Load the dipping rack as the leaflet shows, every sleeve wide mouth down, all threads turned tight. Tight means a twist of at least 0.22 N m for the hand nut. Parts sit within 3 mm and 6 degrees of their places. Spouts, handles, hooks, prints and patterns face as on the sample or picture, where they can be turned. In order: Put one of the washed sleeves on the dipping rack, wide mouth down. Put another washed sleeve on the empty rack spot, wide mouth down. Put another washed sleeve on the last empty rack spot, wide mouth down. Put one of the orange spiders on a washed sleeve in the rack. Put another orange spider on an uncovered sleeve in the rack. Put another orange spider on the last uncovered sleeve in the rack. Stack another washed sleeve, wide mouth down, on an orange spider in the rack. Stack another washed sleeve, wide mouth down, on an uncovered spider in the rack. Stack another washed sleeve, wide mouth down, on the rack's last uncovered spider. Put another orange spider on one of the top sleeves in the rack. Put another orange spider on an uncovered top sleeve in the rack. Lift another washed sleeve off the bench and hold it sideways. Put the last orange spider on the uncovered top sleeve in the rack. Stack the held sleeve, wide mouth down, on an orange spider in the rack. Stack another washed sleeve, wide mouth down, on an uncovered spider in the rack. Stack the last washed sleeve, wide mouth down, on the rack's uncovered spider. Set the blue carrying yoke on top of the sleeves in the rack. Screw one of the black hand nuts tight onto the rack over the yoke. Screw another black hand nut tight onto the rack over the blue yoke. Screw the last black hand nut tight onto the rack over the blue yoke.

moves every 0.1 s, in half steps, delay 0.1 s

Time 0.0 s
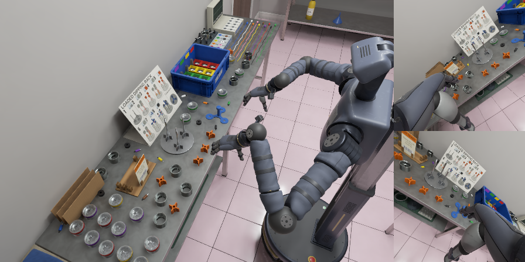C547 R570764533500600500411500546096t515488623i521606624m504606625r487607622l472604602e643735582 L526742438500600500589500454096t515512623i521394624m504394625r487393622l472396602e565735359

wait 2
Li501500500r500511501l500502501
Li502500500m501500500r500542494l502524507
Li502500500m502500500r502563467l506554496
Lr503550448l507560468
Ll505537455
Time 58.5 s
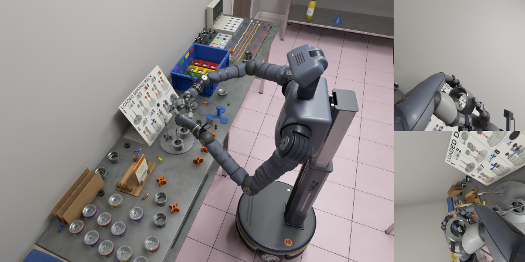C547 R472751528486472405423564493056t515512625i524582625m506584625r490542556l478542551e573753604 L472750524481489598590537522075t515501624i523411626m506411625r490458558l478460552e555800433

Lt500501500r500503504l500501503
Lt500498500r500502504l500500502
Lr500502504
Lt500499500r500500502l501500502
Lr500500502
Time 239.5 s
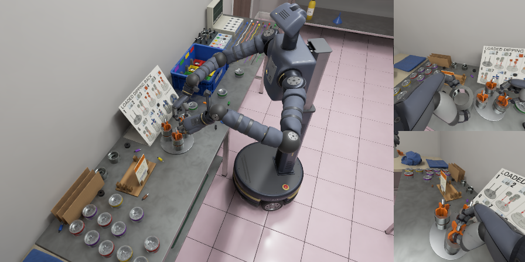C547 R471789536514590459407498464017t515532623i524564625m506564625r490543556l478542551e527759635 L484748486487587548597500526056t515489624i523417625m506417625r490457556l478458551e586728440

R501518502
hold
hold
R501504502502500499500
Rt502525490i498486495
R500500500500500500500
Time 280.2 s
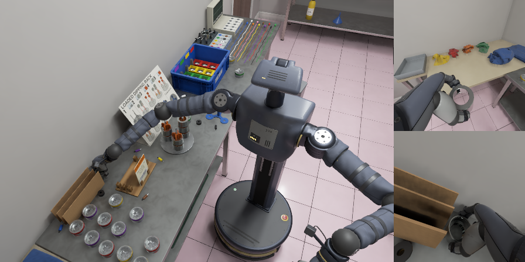C547 R360817469487597479415500552056t515510624i524580625m506582625r490540558l479539553e449752517 L563748316455587521541499591056t515489625i523417625m506418625r490457556l478459551e663729367

R516416515508474499500r499501499l500501499
R532418529510466498500
R547426541510464498500
R561432546509464497500r500501499l500501499
R573436544509462497500
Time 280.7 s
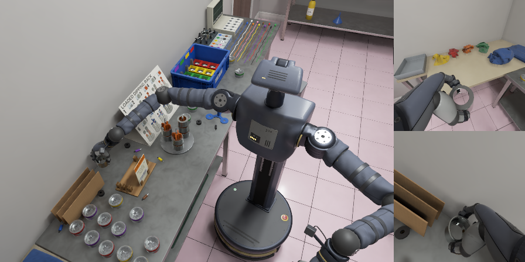C547 R370795478494599485403498525056t515510624i524580625m507582625r490541557l478540552e452735538 L563748317455587521541499591056t515489625i523417625m506418625r490457556l478459551e663729367

R586440539509462497500
R594444530509464497500
R599448515508464497500e547416555
R602454499506462498500e545434543
R599458479506464498500
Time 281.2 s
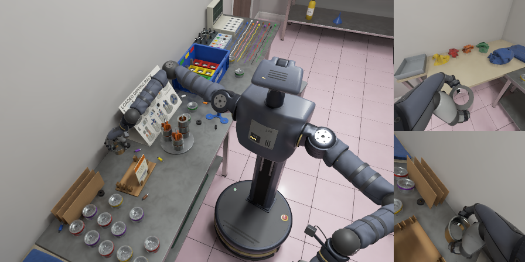C547 R395781483499600492400499491056t515510624i524580625m507582625r490542556l478541551e464712555 L563748317455587521541499591056t515489625i523417625m506418625r490457556l478459551e663729367

R595460462506466498500
R589464445506466498500
R582466432504468499500
R573470420502472499500
R564472413502472499500
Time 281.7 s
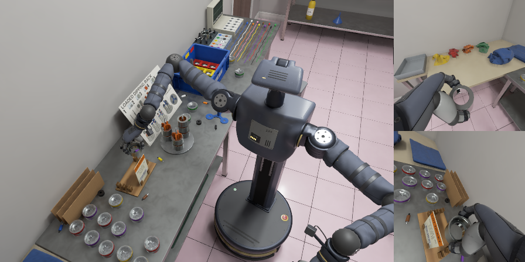C547 R416773471501600497407500464056t515510624i524580625m507582625r490542556l478541551e467708557 L563748316455587521541499591056t515489625i523417625m506418625r490457556l478459551e663729367

R559474409502474499500
R553476406502476499500
R548476404501478502500t503533493r500501499l500501500
R543474402501478502500
R539476401501478502500
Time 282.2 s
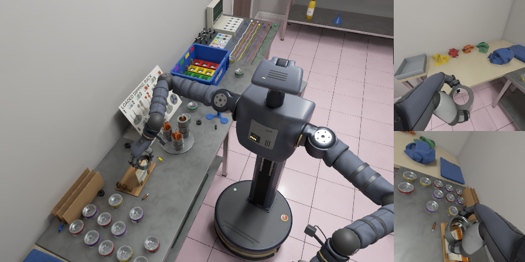C547 R432766443501600499418500442056t515510624i524580625m507582625r490543556l478542551e452732538 L563748317455587521541499591056t515489625i523417625m506418625r490457556l478459551e663729367

R536476406501480502500e467562391
R530480423501484502500
R519484446501488502500
R510490475 L503496503
hold
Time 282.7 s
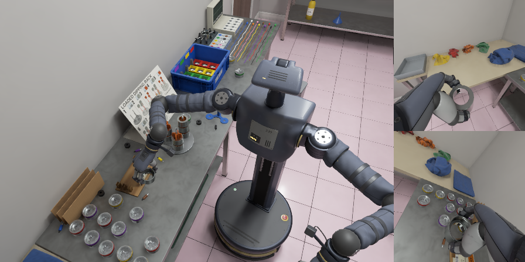C547 R438763425500600501426500432056t516510624i524581625m507582625r490543556l478542551e447742518 L563748316455587521541499591056t515489625i523417625m506418625r490457556l478459551e663729367

hold
hold
hold
hold
B500500498
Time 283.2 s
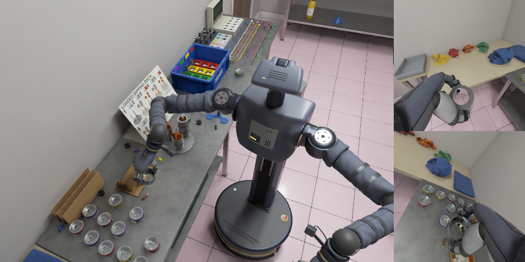C547 R438762425500600500426500432056t516510624i524581625m507582625r490543556l478542551e446743517 L563748316455587521541499591056t515489625i523417625m506418625r490457556l478459551e663729367

B500500493
B500500485
B500500477
L499496503 B500500469
B500500462
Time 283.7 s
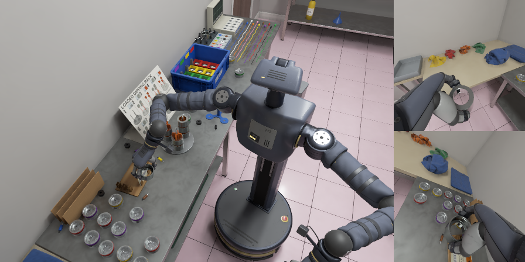C547 R435762434500600500422500437056t516510624i524581625m507582625r490543556l478542551e449743525 L553748318456587524547499588056t515489625i523417625m506418625r490457556l478459551e656729362

L499496503 B500500456
R501496504 L499496503 B500500449
B500500443
R499498504 B500500437
B500500433
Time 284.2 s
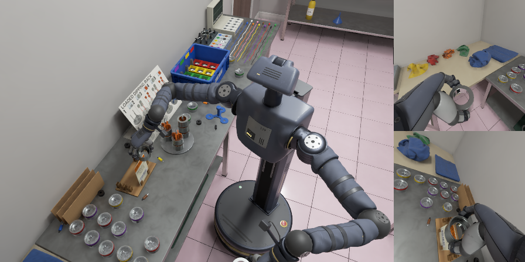C547 R428762464500600500411500454056t516510624i524581625m507582625r490543556l478542551e460743551 L521748327462587532563499578056t515489625i523417625m506418625r490457556l478459551e630729350

L501496502 B500500428
L501496502 B500500425
B500500421
R503496503 B500500419
B500500417
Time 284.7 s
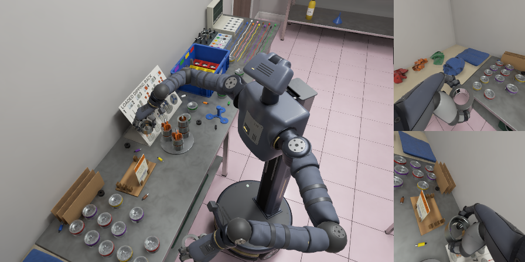C547 R429763509500600500402500481056t516510624i524581625m507582625r490543556l478542551e485743583 L479748350473587541583499556056t515489625i523417625m506418625r490457556l478459551e590729341

B500500416
L503496501 B500500415
B500500416
L503496501 B500500417
B500500419
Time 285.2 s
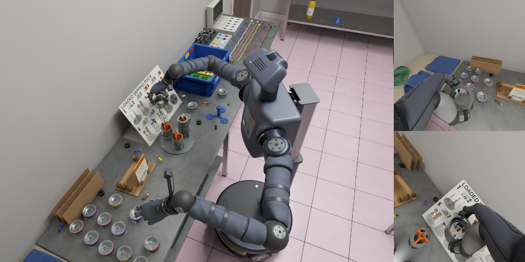C547 R445763555500600500401500512056t516510624i524581625m507582625r490543556l478542551e521743608 L443748389487587548596499528056t515489625i523417625m506418625r490457556l478459551e546729345

B500500422
B500500425
B500500429
B500500434
R501496497 B500500440
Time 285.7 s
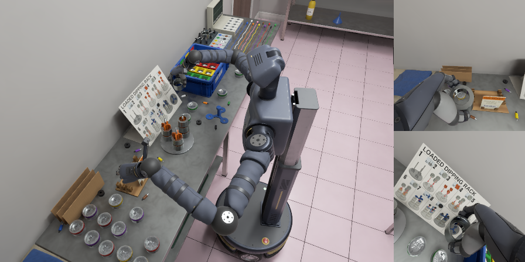C547 R468763587500600500407500537056t516510624i524581625m507582625r490543556l478542551e551743618 L424748427499587549600499503056t515489625i523417625m506418625r490457556l478459551e516729357

L503496497 B500500445
B500500451
B500500457
L503498497 B500500465
R499496498 B500500472
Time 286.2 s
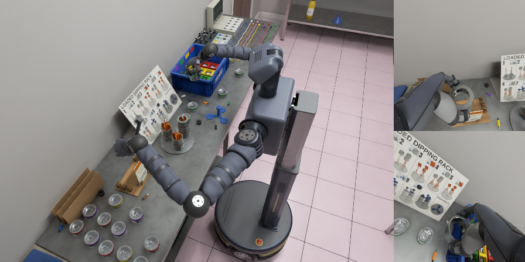C547 R489763606500600500416500553056t516510624i524581625m507582625r490543556l478542551e578743622 L417748457508587549599499484056t515489625i523417625m506418625r490457556l478459551e492729372

L501496496 B500500480
L501496496 B500500487
R501496497 L501496496
R501496497
hold
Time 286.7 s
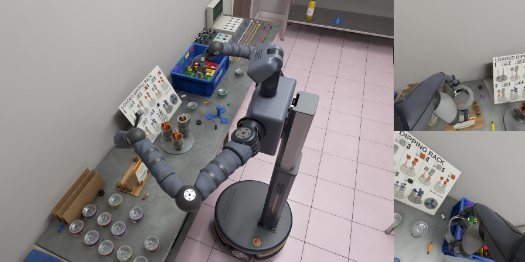C547 R496763611500600500419500558056t516510624i524581625m507582625r490543556l478542551e588743621 L415748466511587548598499479056t515489625i523417625m506418625r490457556l478459551e485729378

hold
hold
hold
L512506521
L523514545
L533522567500498500500
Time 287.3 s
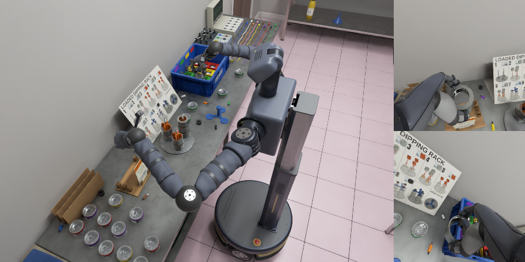C547 R495762610500600500418500558056t516510624i524581625m507582625r490543556l478542551e587743621 L417749468511587548598499479056t515489625i523417625m506418625r490457556l478459551e484730380

L539522579
L544524588500498500500
L544524588
L544522588500498500500
L544520588e463512556
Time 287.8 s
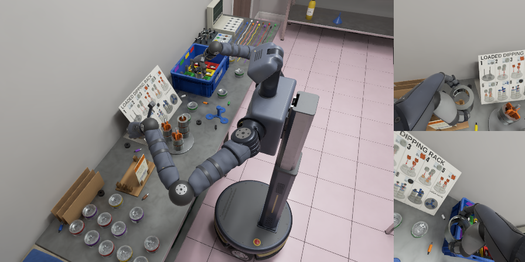C547 R495763610500600500418500558056t516510624i524581625m507582625r490543556l478542551e587743621 L427756490510587548598499481056t515489625i523417625m506418625r490457556l478459551e475735391

L544520588501496502500
L544520586
L546522587502496499500
L546522586502496499500
L546524586501496502500e474516582
